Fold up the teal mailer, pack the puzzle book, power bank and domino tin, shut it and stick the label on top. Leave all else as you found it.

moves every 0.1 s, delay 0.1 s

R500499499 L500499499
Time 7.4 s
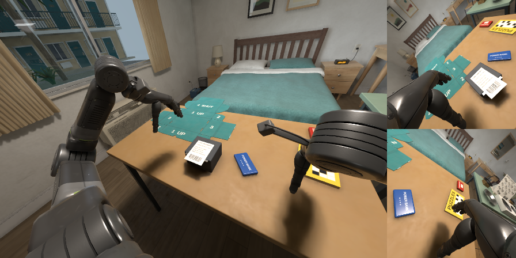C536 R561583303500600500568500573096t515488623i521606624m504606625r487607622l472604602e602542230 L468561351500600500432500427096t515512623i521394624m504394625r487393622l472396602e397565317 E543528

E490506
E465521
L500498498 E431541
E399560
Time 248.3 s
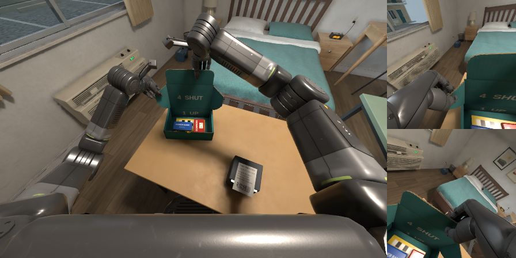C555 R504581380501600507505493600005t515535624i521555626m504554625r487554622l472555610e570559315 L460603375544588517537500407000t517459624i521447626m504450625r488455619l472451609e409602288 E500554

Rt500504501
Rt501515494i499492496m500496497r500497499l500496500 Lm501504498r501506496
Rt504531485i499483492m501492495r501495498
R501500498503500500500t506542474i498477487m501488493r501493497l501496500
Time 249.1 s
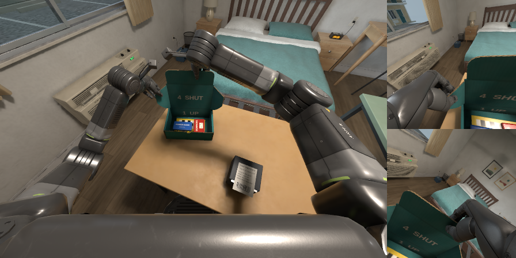C555 R504581379502595530504470595000t515539624i521550625m504550625r487551622l472553610e575563314 L460603375544588517537500407000t517460624i521447626m504450625r489454619l472451609e409602288 E500554

R500508484527501500500t506540476m501489494l502494498
R500510484528501499500
R500513484529501499500 Lt496463478r501507495
R501515484531502500500e500525493
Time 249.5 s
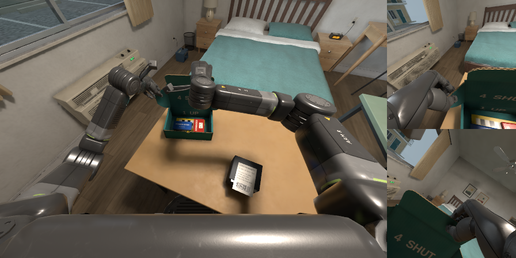C555 R504582373504576565502435576000t515539624i521550625m502550625r487551622l472553610e580570311 L460603375544588517537500407000t516460624i521447626m504449625r488454619l472451609e409603288 E500554

R501517486532502500500e496524493
R501519488534501500500e492525493 Lr502508495
R501520491534500500500e489524493
R501520492530500500500e485522495
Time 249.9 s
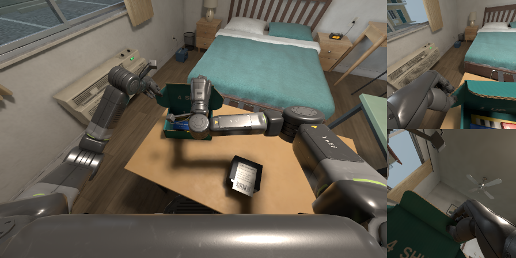C555 R504586369505538592501408539000t515539623i521550625m502550625r487551622l472552610e579579308 L460603375544588517537500407000t516460624i521447626m504449625r488454619l472451609e409603289 E500554

R501517494519500501500
R501515496508500501500
R501514498505501501500
R501515499506500501500e493516493
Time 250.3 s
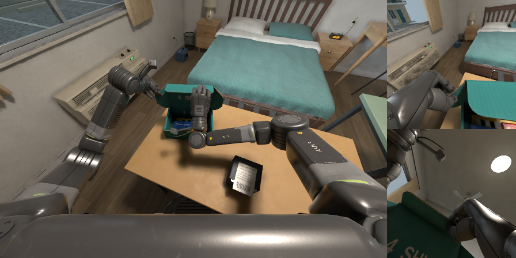C555 R504592366505510599499401510000t515539624i521550625m502550625r487550622l472550609e576585306 L460603375544588517537500407000t516460624i521447626m504450625r488454619l472451609e410602288 E500554

R501515501507500501500e493518492
R501515502507500501500t503532485i498483492m503490495r501495498l501499500e493516492
R502509500t501512496i499494498m501496499r500498499l500501500
R501503499498500501500t500499500i499500500m500499500r500501500 Lt497471485i498522489m500504498r502506497
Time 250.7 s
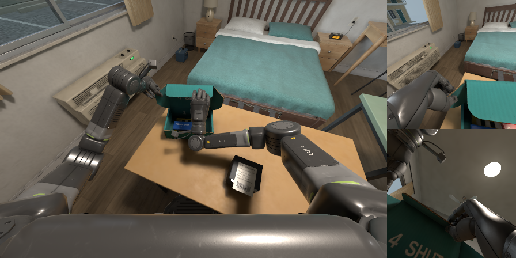C555 R503596367506499600499400499000t515538624i521551625m502551625r487550622l473548609e573591304 L460603375544588517537500407000t516460624i521447626m504449625r488454619l472451609e409603289 E500554

R501497497493500501500i499501500m499500500l499502500 Lt498490496i499508497m500501499r501502499
R502493495490500501500t500499499i500501499m500501499r500502500l500503500 Lt500501500i500499500m500499500r500499500l500499500
R502489492488500501500t500498499i500501499m500502499r500502499l500503500 L501496496500499500500t500501500i500498500m500498500l500498500
R501485490486500501500t500495500i500507500m500507499r500508500l500506500 L500494492500498500500t500501500i500498500m500498500r499498500l500497500
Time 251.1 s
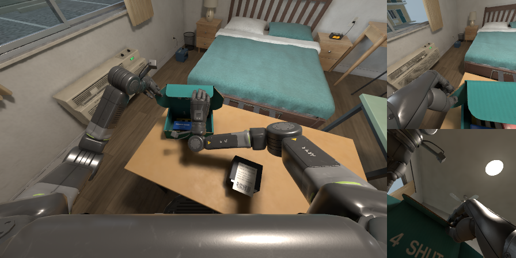C555 R504595366505505600500400505002t515536624i521553626m501553626r487553622l472550609e574591303 L460603375544588517537500407000t516462624i521447626m504449625r489453619l472451609e410602288 E500554

R501481487483500501500t500490501i500514500m500513500r501513499l500514500 L497490489t500501499i500498500m500497500r499498500l500497500
R500477484481500501500t500486501i500519499m501517500r500518500l500522500e509489503 L493488488t500504500i500494500m500493500r499491501l500493500
R500473478480500501500t500487501m501513500r501510500l501521500e505487505 L490485489500504500500t499511500i500489500m500487501r499484501l499485500
R502469474478499501500t500501500i500499500m502500500r501501500l500506500e506486505 L488484491500509500500t499515500i500485499m500485500r500480502l500481500
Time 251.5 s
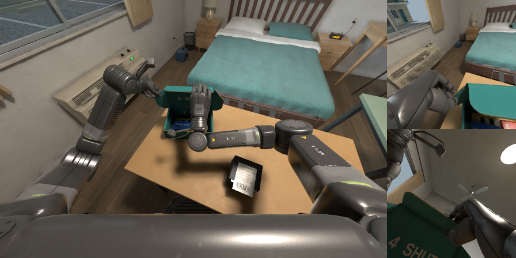C555 R503589361505529596502404529023t515527624i521566625m501565625r487565622l472564609e579587304 L458600372544588518539500408005t516464624i521443626m504445625r487449619l472447609e408602287 E500554

R519473482474493502500t500499500i500499501m502501500r501502500l500502500e531481497 L487488500500519500500t499518500i500483499m500482500r500479502l499481500
R538479494472486504500t500495499i500504500m502506500r500508500l500504500e561471485 L489496509500528501500t500512500m500487500r501487501l500486500
R549486503471482505500t500492500i500509500m501509500l500507500e578464471 L491501515500532500500t500506500i500493500r500492500l501491500
R551493507471482505500i500507500r500506500e576460460 L495503516501532500500
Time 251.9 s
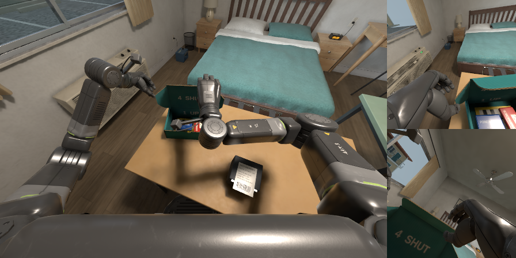C555 R511580354495561579499421561033t515523624i521571626m504571625r488572622l473574609e593579303 L453596372546588506514500401042t515482624i521425625m504426625r487426622l472425609e402598288 E500554

R547501511472482505500e564462455 L500505516501531500500r500498500
R543508516473483505500t500499500e549465458 L506509515501530500500l500499500
R537513518475485505500 L512510513501526500500
R533514519477486505500 L514511512501522500500
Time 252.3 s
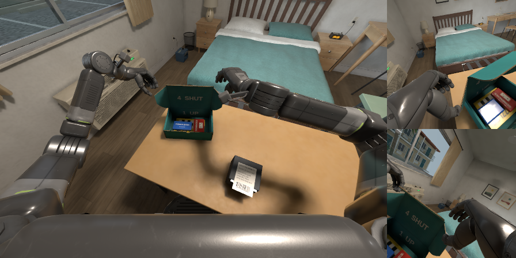C555 R528581357474586545484450585046t515517624i521577626m504577625r488577622l473580609e618563286 L452599378545588485469500405046t515484624i521423625m504423625r487422621l473420609e403591295 E500554

R527517520478487505500 L514510510501518500500
R517524525477487505500e490503513 L508506505501510500500
R505533530476485505500 L502502501
R490538533479485504500 L499500499500500501500
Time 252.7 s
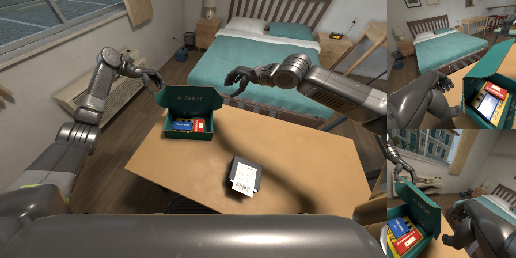C555 R540589365462592509469479593046t515517624i521577626m504577625r488577622l473580609e621558283 L457603381540588475446501416046t515484624i521423625m504423625r487422621l473420609e411586302 E500554

R481535534484489503500
R484523523491494502500
hold
hold
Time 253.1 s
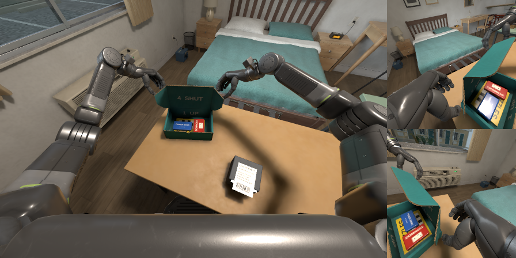C555 R535603376458588479455499589046t515517624i521577626m504577625r488577622l473580609e606565297 L458603381539588475446500416046t515484624i521423625m504423625r487422621l473420609e411586301 E500554

hold
R500499499
R499500500
R498500500
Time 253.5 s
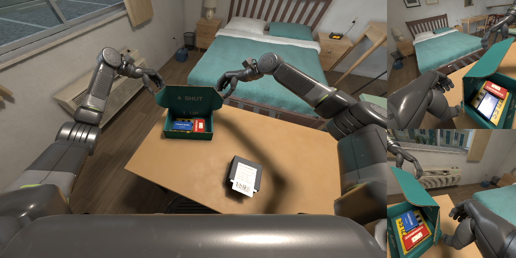C555 R535603377458588480455499589046t515517624i521577626m504577625r488577622l473580609e605565298 L457603381539589475446500416046t515484624i521423625m504423625r487422621l473420609e411586302 E500554

R498500500 L499500500
hold
hold
R499499498 L501499498
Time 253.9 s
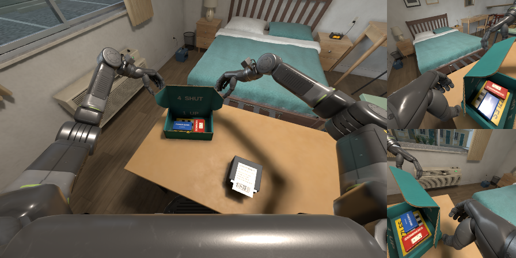C555 R534603377458588480455499589046t515517624i521577626m504577625r488577622l473580609e605565298 L457603381539588475446500416046t515484624i521423625m504423625r487422621l473420609e411586302 E500554

R494500493 L506501496500501500500
R488502488500501500500 L511502492500502500500
R482502486 L517501487
R479500488 L520500485
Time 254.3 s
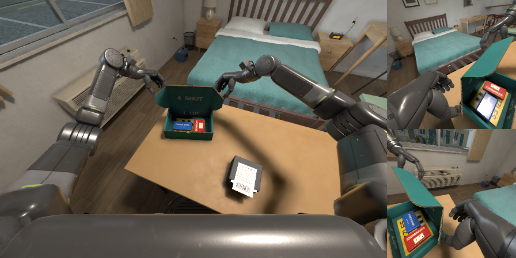C555 R532604375458588480455499589046t515517624i521577626m504577625r488577622l473580609e606565297 L460604380539588474444500417046t515484624i521423625m504423625r487422621l473420609e412587301 E500554

R476499493 L523499489
R477498498 L523499494
R486499500t502501500 L515499497t502499501
hold
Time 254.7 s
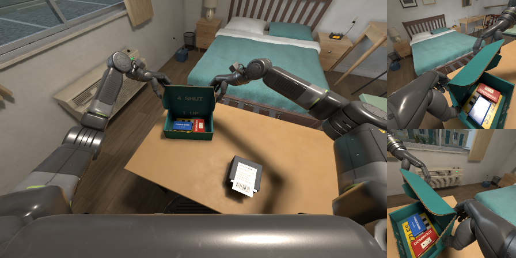C555 R523604372458588480456499590048t514514624i521578626m504577625r488577622l473580609e603566299 L469604376539589474444500417048t513485624i521423625m504423625r487422621l473420609e414591301 E500554

Lt503497501
Rt502504500 Lt503497500
Rt503504500 Lt503497500
R499499499 Lt503497500
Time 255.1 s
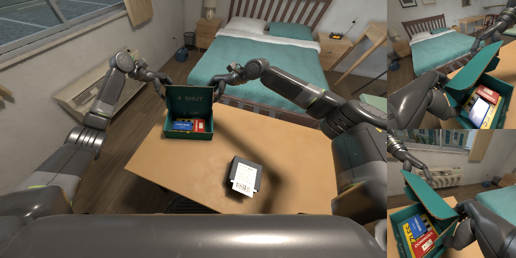C555 R521604372458588480455499590049t514514624i521578626m504577625r488577622l473580609e603566300 L470604376539588474444500417047t514485625i521423625m504423625r487422621l473420609e414591301 E500554

Rt503504500i501499500
Rt502505500 Lt503496500
Rt502505500 Lt503496499
hold
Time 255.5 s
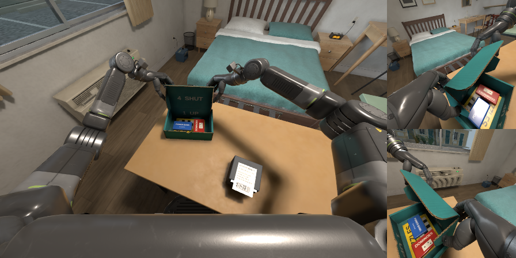C555 R521604372458588480455499590048t515515624i521578626m504577625r488577622l473580609e603566300 L470604376539588474444500417047t515485625i521423625m504423625r487422621l473420609e414591300 E500554

Lt502497499
R500499495501500499500 L500500495502500499500i501501501
R500501486504501499500e511497493 L500501486505500499500
R500504479506500500500t502504499i500498499e517499487 L499503479506500500500
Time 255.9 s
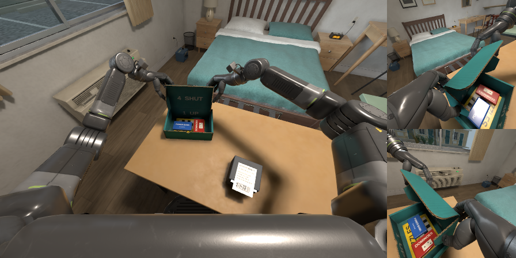C555 R521604372458589480456499590047t515516625i521578626m504577625r488577622l473580609e603566299 L470604375539589475444501417046t515484624i521422625m504423625r487422621l473420609e414591300 E500554

R499506476507500500500 L499506476506500500500
R499508478506500500500 L499508478506500499500
R498510480506500500500i499497500 L499511480506500499500
R498512482506500499500 L499512482506500500500i499503499
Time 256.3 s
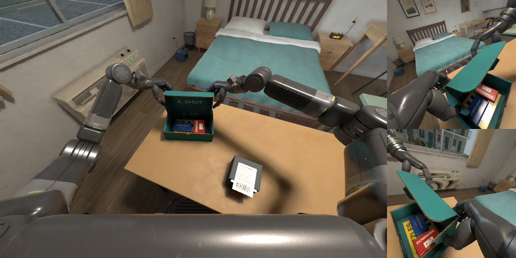C555 R521607364458590489456490589046t515517624i522579625m504577625r488577622l473580609e610566294 L470607367540590483444509417046t515483624i522421626m504423625r487422621l473420609e408599291 E500554

R498514482506500499500t502503500i499496500 L499514483506500500500
R498514484505500500500i500496500 L499515484505500500500t501498500i499504499
R499515485503500500500i500495500 L499516485503500500500
R499516487502500499500 L499516487502500500500i500504500
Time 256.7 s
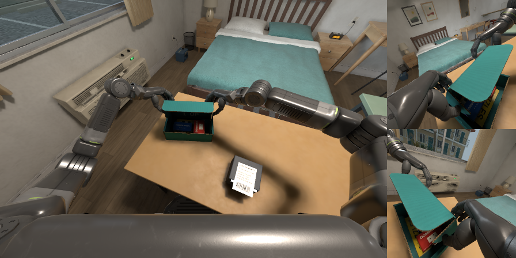C555 R521612357459591497456483588046t515517624i521579625m504577625r488577622l473580609e614569289 L469612361541591492445517419047t515484624i521421625m504423625r487422621l473420609e404605282 E500554

R499517489t502503500 L499517489t502497501
R499515492 L499514492
L500508496
R500503499
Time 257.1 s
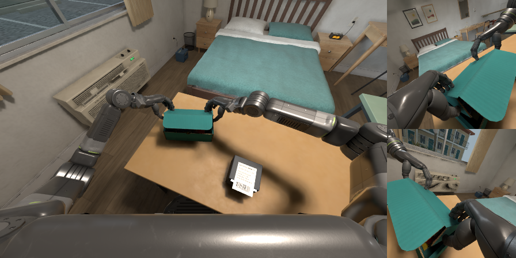C555 R520618353459591500456481588046t514516624i521576625m504578625r488577622l473580609e615572287 L469618357541591494445519419047t514485625i521424625m504422625r487422621l473420609e403608277 E500554

Ri500499500 Li499501500
Rt503504500i500499501 Lt503496499
L498499499503502499500
Ri499500501 L495495499511505497500t503495499i499500500
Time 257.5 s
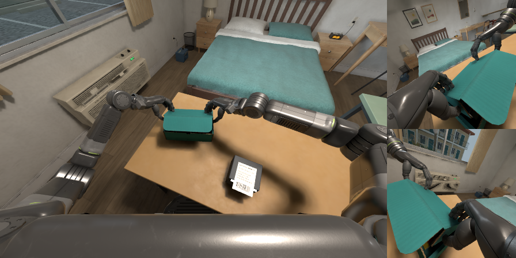C555 R520619353459591500456481588046t514516624i521576625m504578625r488577622l473580609e615573286 L469619357541591494444520419047t514485625i521424625m504422625r487422621l473420609e402608276 E500554

L494494503519510494500
Rm500499500 L497500513526514492500i500499500
L500509517527513491500t501498500i501499500
Rm500498500 L502515510521509493500t499502500
